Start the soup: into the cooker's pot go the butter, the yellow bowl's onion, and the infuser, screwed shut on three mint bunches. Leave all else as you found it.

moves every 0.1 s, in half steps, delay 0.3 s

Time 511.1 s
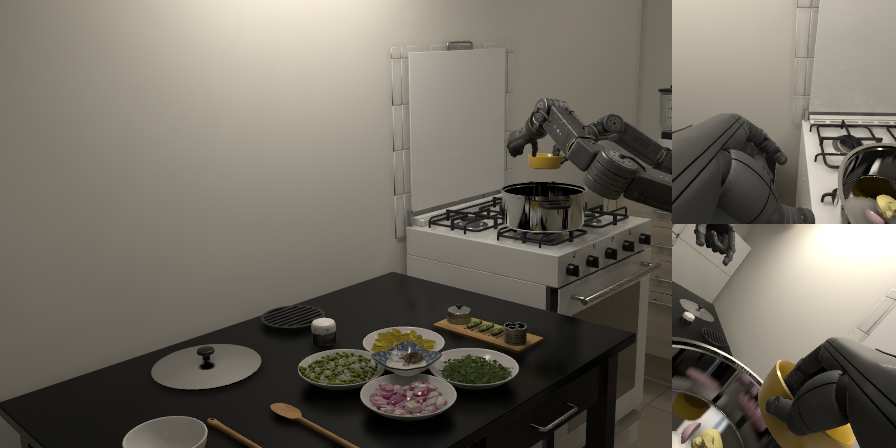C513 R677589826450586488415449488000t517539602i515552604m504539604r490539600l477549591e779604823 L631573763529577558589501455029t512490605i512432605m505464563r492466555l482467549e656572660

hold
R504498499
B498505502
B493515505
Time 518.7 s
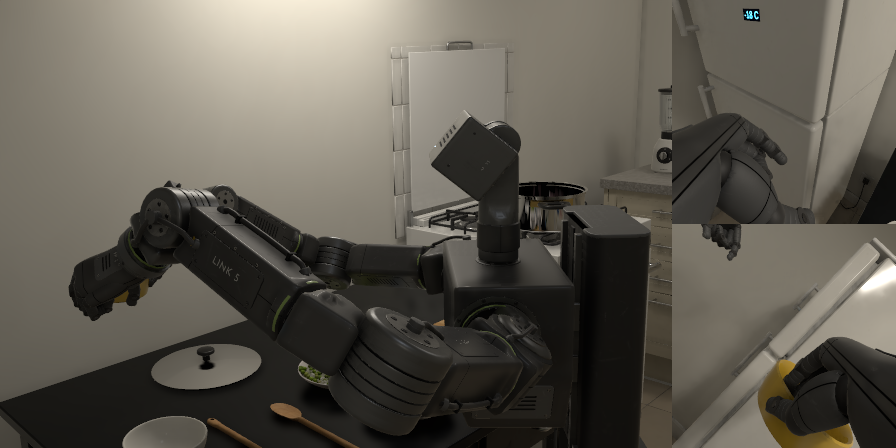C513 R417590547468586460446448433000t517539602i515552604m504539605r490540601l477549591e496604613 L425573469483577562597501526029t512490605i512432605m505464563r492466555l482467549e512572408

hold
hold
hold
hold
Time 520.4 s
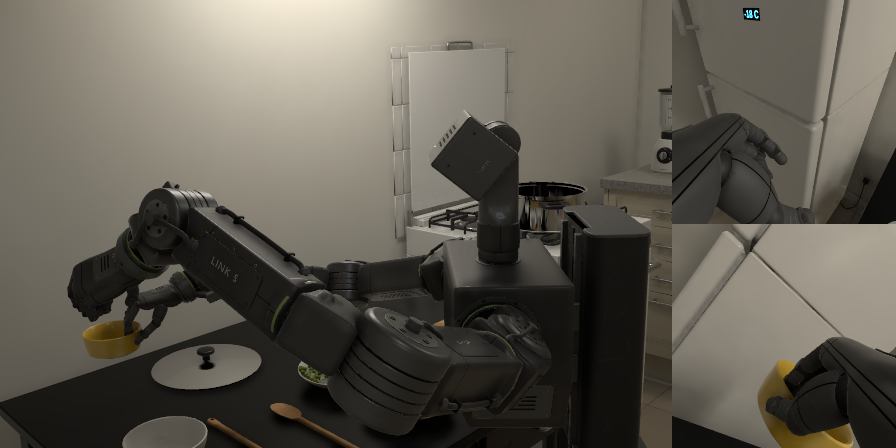C513 R400628572460589477419454464000t517539602i515552604m504539605r490540601l477549591e503619619 L424573469483577562597501526029t512490605i512432605m505464563r492466555l482467549e512572408

R478618540501524498500
R488616524
R495610512
R501594504
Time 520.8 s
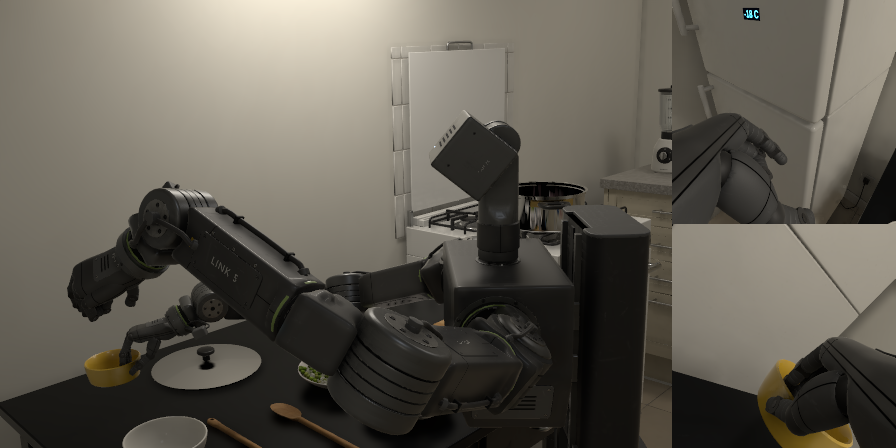C513 R393649584459590486411457482000t517539602i515552604m504539605r490540601l477549591e503625616 L424573469483577562597501526029t512490605i512432605m505464563r492466555l482467549e512572408

R502576501
R504556499
R502538499
R502522501
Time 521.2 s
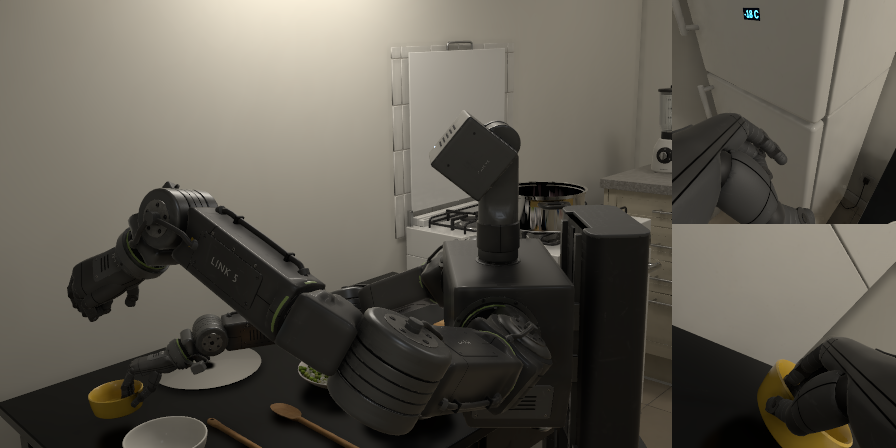C513 R392667586459591488410458485000t517539602i515552604m504539605r490540601l477549591e503631612 L424573469483577562597501526029t512490605i512432605m505464563r492466555l482467549e512572408

hold
hold
hold
hold
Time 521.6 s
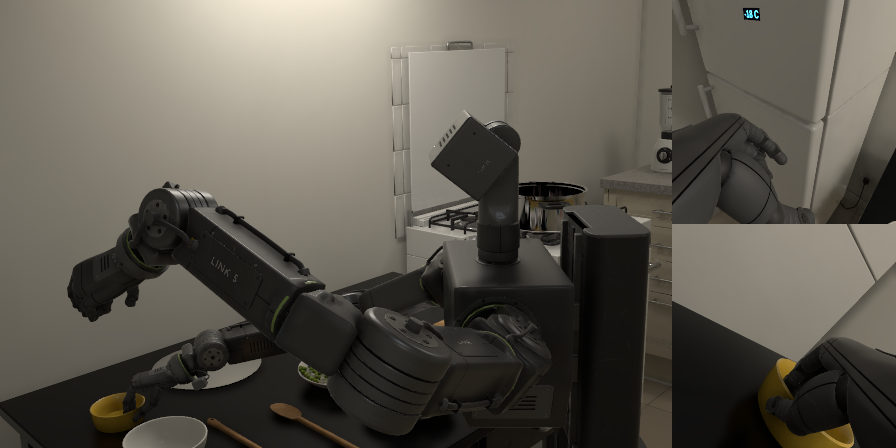C513 R392673586459591488411458485000t517539602i515552604m504539605r490540601l477549591e503634609 L424573469483577562597501526029t512490605i512432605m505464563r492466555l482467549e512572408

hold
hold
R503498497
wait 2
R502498499
hold
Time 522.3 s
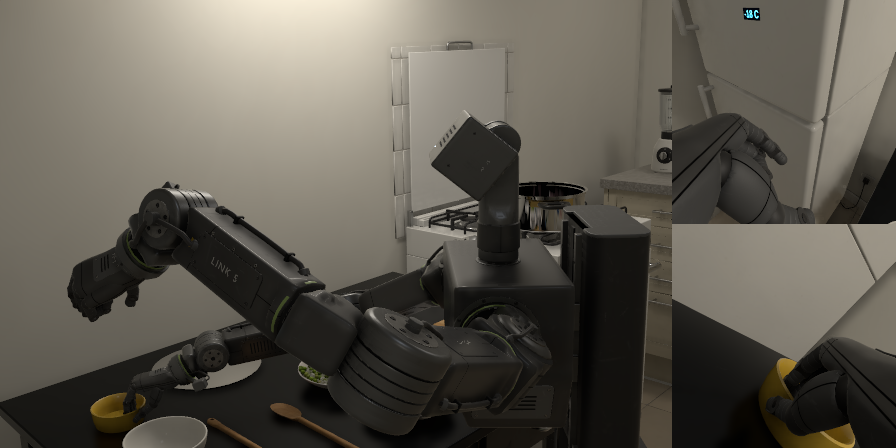C513 R392674586459590489411458485000t517539602i515552604m504539605r490540601l477549591e503634609 L424573469483577562597501526029t512490605i512432605m505464563r492466555l482467549e512572408

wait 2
Rt496514492i502490496m501492495
Rt500501500i500499500m500499500
Rt500499500i500501500m500501500r500501500l500501500
Rt499499500i499502500m501502500r500502500l500502500
Rt499499500i500502500m501502500r500503500l500503500
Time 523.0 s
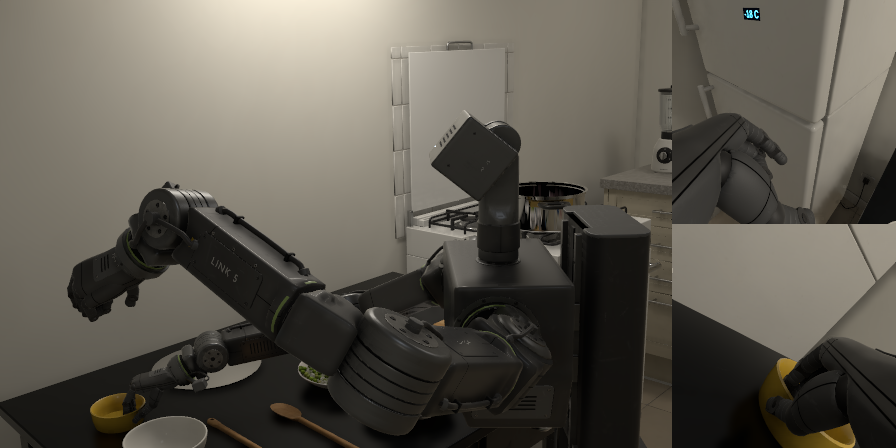C513 R392674586459590488411458485000t517539602i515552604m503539605r490540601l477549591e503634609 L424573469483577562597501526029t512490605i512432605m505464563r492466555l482467549e512572408

Rt499498500i500502500m500503500r500504500l500504500
Rt497488501i501510501m500512500r500512501l500509500
Rt495483501i501513501m500518499
Ri502509501m500514500
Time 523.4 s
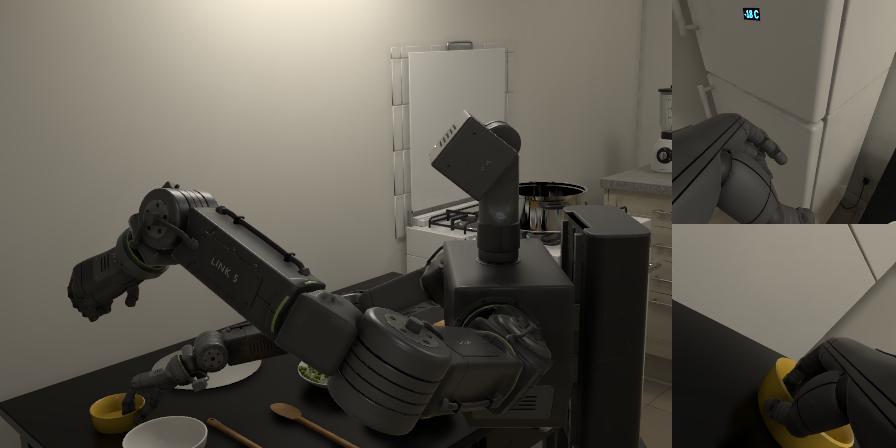C513 R392674586459591489411458485000t518536603i514554604m503541605r490541601l477551591e503634609 L424573469483577562597501526029t512490605i512432605m505464563r492466555l482467549e512572408

Rt497493501i502502500m500507500r500508500
Ri502497500l500500501
Ri501496500
R504488501i501496500
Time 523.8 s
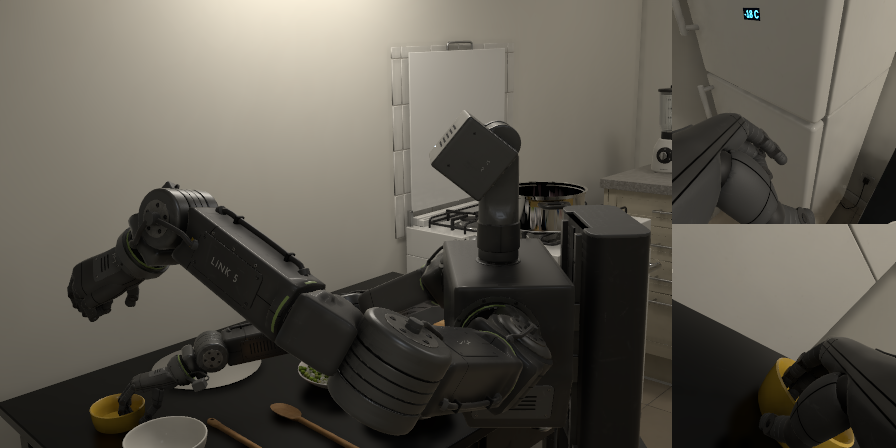C513 R392674586459591489411458485026t514522604i516566605m503557605r490552602l476559591e503634609 L424573469483577562597501526029t512490605i512432605m505464563r492466555l482467549e512572408

R506468500t500501500i500496500
R509440502
R509418502i500498500
R515396500499500502500i500498500
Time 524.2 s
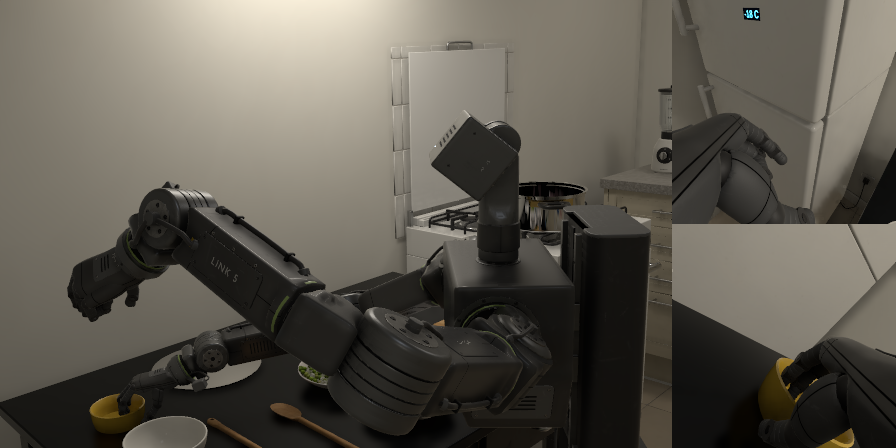C513 R392674586459591489411458485027t513520605i517562605m503558605r490558602l476560592e503634609 L424573469483577562597501526029t512490605i512432605m505464563r492466555l482467549e512572408

R523376493497496505500
R538386474492488515500
R558424441483474528500e543506546
R565466423479468535500
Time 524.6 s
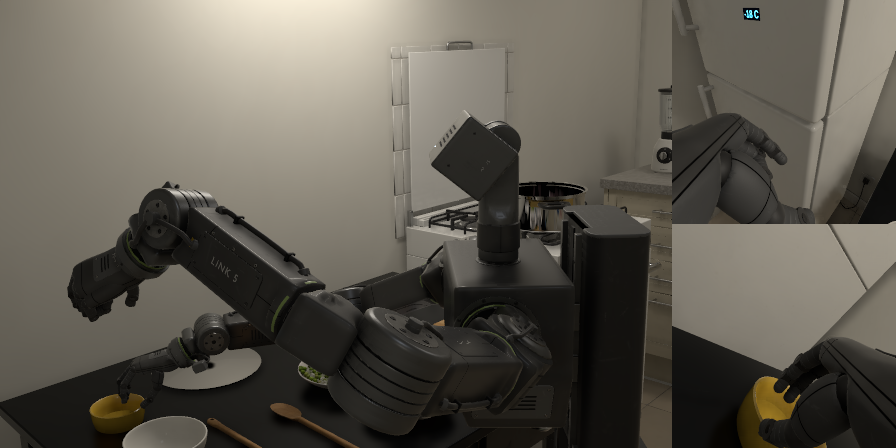C513 R393662586459590488411457485025t513521605i518559605m503558605r490558602l476559592e504631613 L424573469483577562597501526029t512490605i512432605m505464563r492466555l482467549e512572408

R560496426480470533500
R542506446485478525500
hold
hold
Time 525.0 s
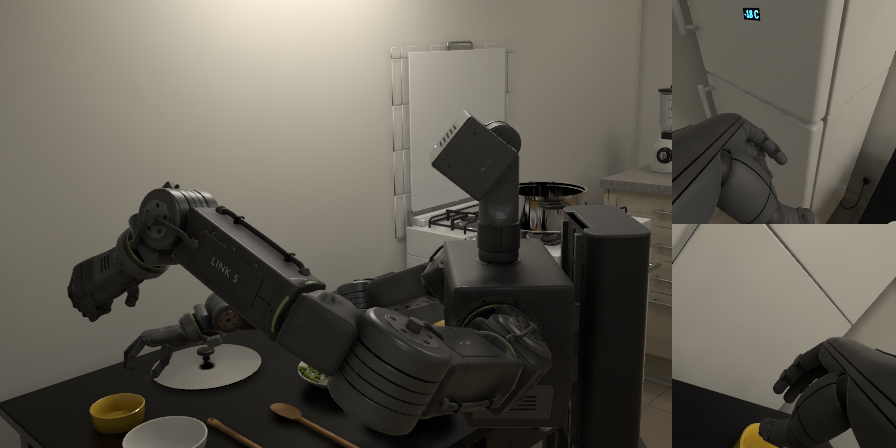C513 R400647578450584478419446480024t513521605i518558605m503558605r490558602l476559592e510631620 L424573469483577562597501525029t512490605i512432605m505464563r492466555l482467549e512572408

hold
hold
hold
R502498499
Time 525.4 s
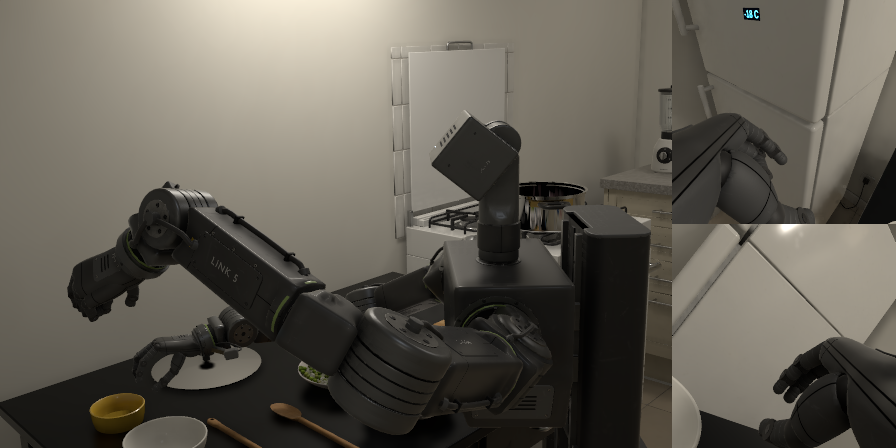C513 R405648571443576468427436476024t513521605i518558605m503558605r490558602l476559592e514635622 L424573469483577562597501526029t512490605i512432605m505464563r492466555l482467549e512572408

R502494499 L502494501
R502486499e498484499 L502486501e497488503
R502476499e498474501 L502474501e498476501
R504464499e498460499 L504464501e498464501
R504454501e498452499 L504454501e498454501
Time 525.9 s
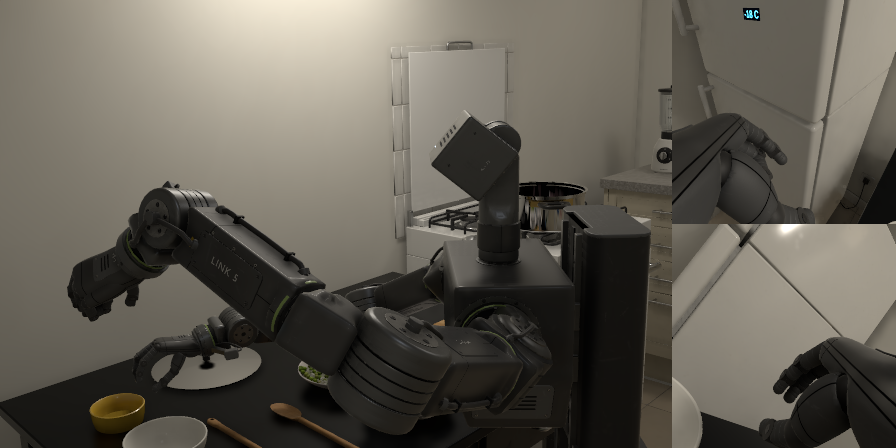C513 R405647571444576467427436476024t513521605i518558605m503558605r490558602l476559592e514634622 L424573469483577562597501526029t512490605i512432605m505464563r492466555l482467549e512572408

R504444501e498446499 L502444499e497446503
R502434501e496442499 L502436499e495442506
R502434499e496442499 L502436501e495442506
R502436499e496442499 L502436501e495442506
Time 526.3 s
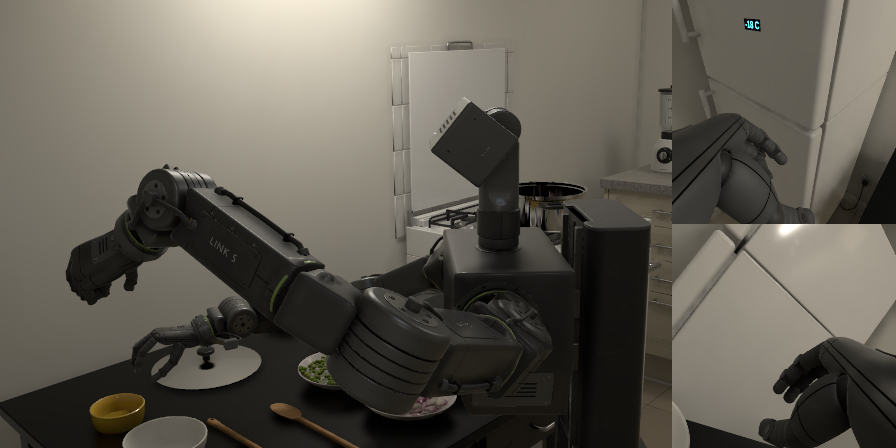C513 R405641571444576467427436476024t513521605i518558605m503558605r490558602l476559592e514629622 L424566469483577562597501526029t512490605i512432605m505464563r492466555l482467549e512567408

R502442499e498444499 L502440501e497444503
R502444499e498444499 L502442501e497444503
R502446501e498446499 L502446501e498446501
R504446501e498446499 L502446501e498446501
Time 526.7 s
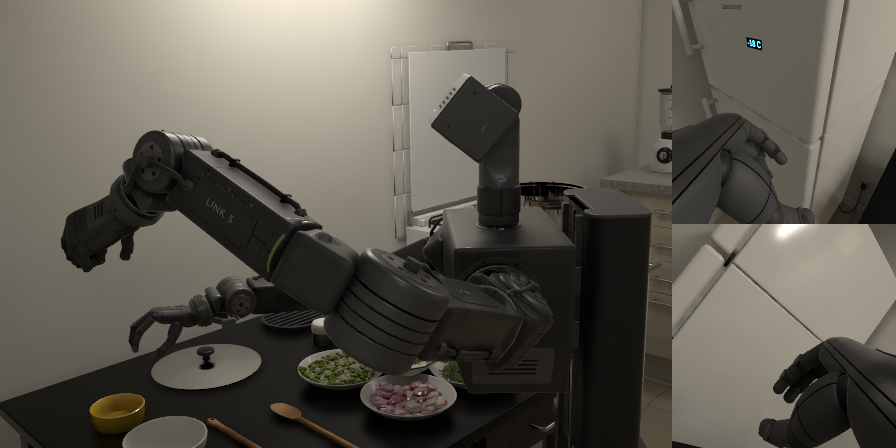C513 R405631571444576467427436476024t513521605i518558605m503558605r490558602l476559592e514620622 L424556469483577562597500526029t512490605i512432605m505464563r492466555l482467549e511557409

R504444501e498444499 L504444501e496446501
R504440499e498442499 L504442501e497444503
R502442499e498444499 L504444501e497446503
R502446499e498446499 L502446501e497446503
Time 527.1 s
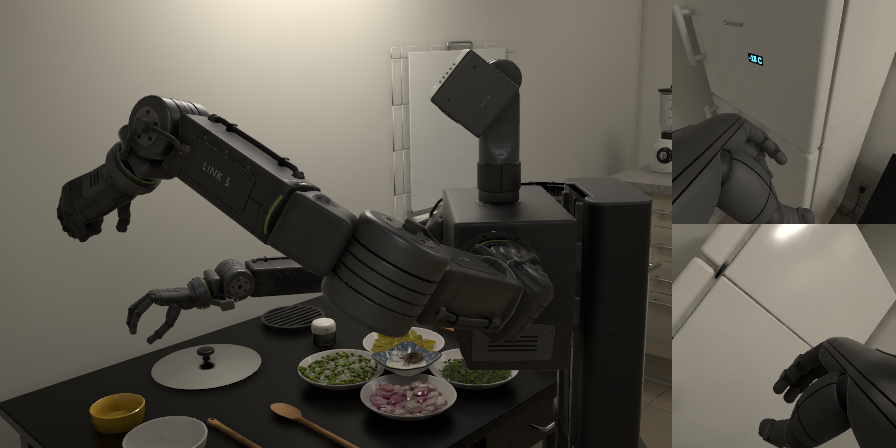C513 R405622571444576467427436476024t513521605i518558605m503558605r490558602l476559592e514611622 L424547469483577562597501526029t512490605i512432605m505464563r492466555l482467549e511548409

R502448499e498448499 L502448501e497448503
R502450499e498448499 L502448501e496450501
R502450501e498448499 L502450499e498450501
R504446501e498448499 L502446499e496448501
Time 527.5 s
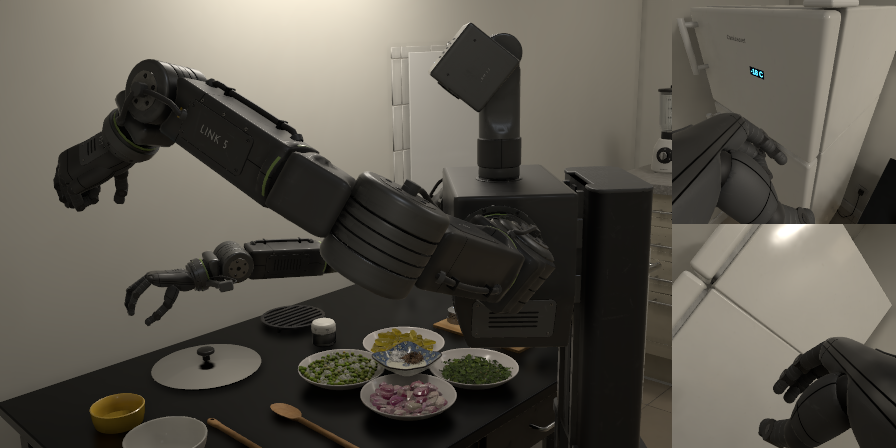C513 R405613571444576467427436476024t513521605i518558605m503558605r490558602l476559592e514602622 L424538469483577562597501526029t512490605i512432605m505464563r492466555l482467549e511539409

R504446501e498448499 L504448499e498448501
R504446499e498446499 L504446501e497448503
R502450499e497448497 L504450501e498448501
R502446499e497446497 L502446501e497446503
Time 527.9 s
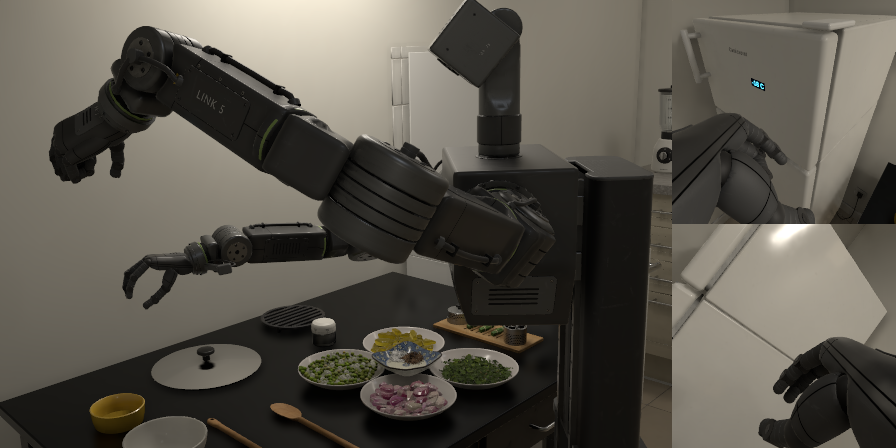C513 R405604571444576467427436476024t513521605i518558605m503558605r490558602l476559592e514593622 L424529469483577562597501526029t512490605i512432605m505464563r492466555l482467549e511530409

R502444501e498446499 L502444501e497444503
R504446501e498446499 L502444501e497446503
R504444501e498446499 L504444501e497446503
R504446499e498446499 L504446501e496448501
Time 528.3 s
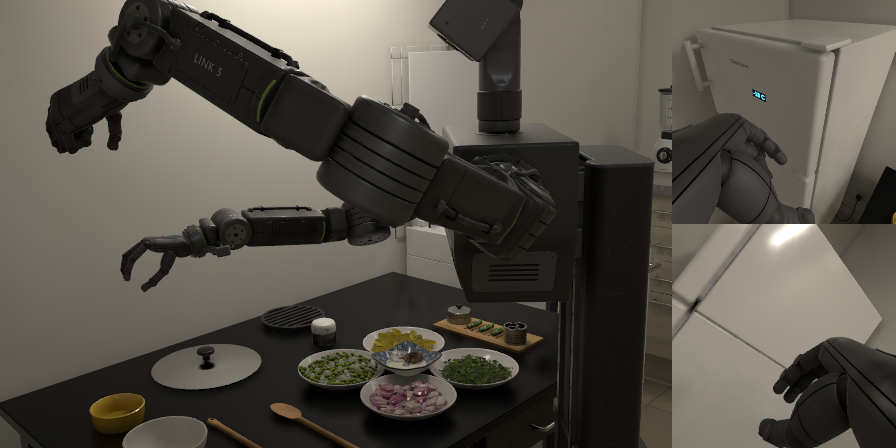C513 R405596571444576467427436476024t513521605i518558605m503558605r490558602l476559592e514584622 L424521469483577562597501526029t512490605i512432605m505464563r492466555l482467549e511522409

R502444499e497444497 L502446501e496448501
R502448499e497444497 L502450501e496446501
R502456501e499446496 L502456501e499448498
R504466501e499458496 L504466501e499458498
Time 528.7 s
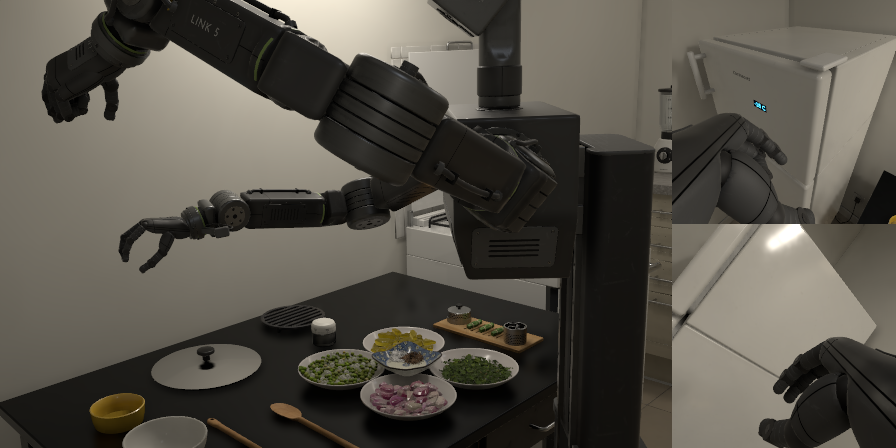C513 R405587571444576467427436476024t513521605i518558605m503558605r490558602l476559592e514576622 L424512469483577562597501526029t512490605i512432605m505464563r492466555l482467549e511513409

R504476501 L504476501e498472501
hold
L502492499
hold
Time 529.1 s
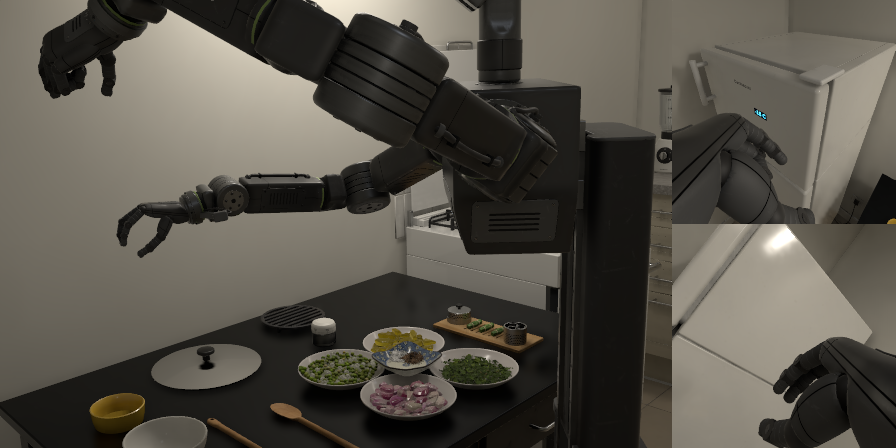C513 R405580571444576467427436476024t513521605i518558605m503558605r490558602l476559592e514567622 L424505469483577562597501525029t512490605i512432605m505464563r492466555l482467549e512504408

hold
hold
hold
B495496494
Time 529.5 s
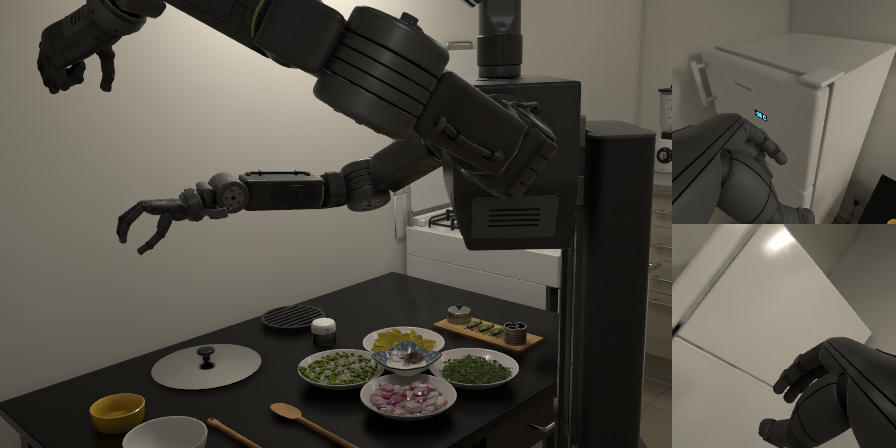C513 R405579571444576467427436476024t513521605i518558605m503558605r490558602l476559592e514566622 L424504469483577562597501526029t512490605i512432605m505464563r492466555l482467549e512503408

B485486482
B474475467
B466468458
B465468457
B471473464
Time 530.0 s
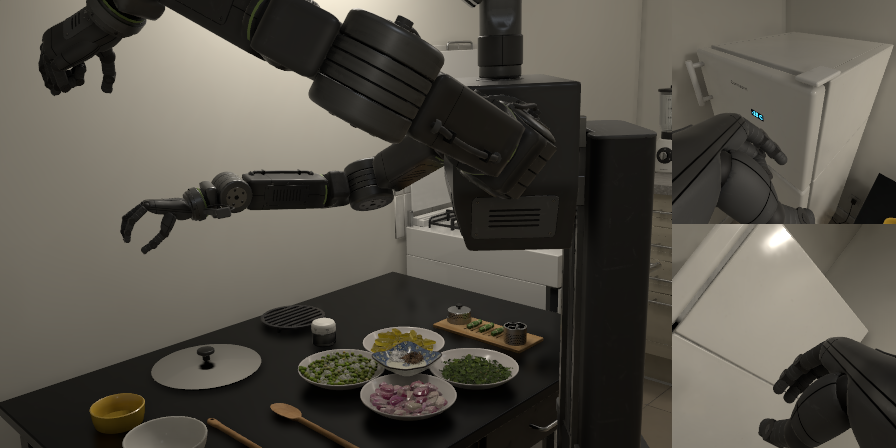C513 R407579575443576469426436477024t513521605i518558605m503558605r490558602l476559592e520566626 L424505472485576563597500523029t512490605i512432605m505464563r492466555l482467549e512503412

B482483478
B492491489
B492488486
B485476473
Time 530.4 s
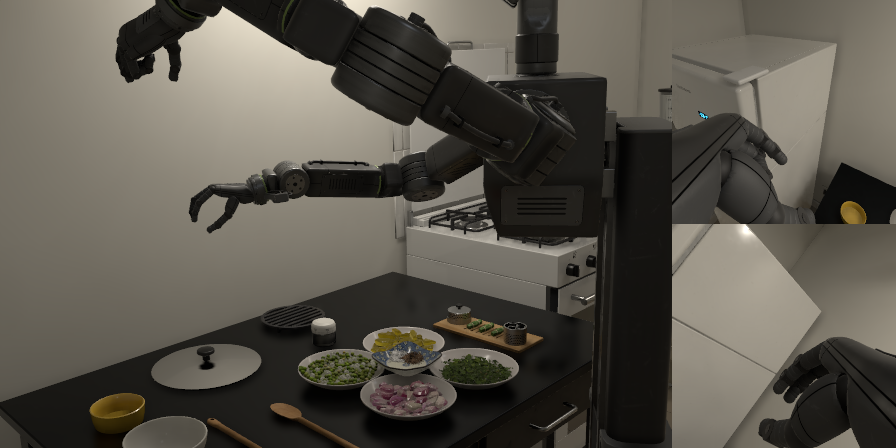C513 R434578610439575475425435487024t513521605i518558605m503558605r490558602l476559592e548566643 L439502506491577563599502512029t512490605i512432605m505464563r492466555l482467549e515503431

B477464461
B474459457
B476462461
R508496500 B483474473
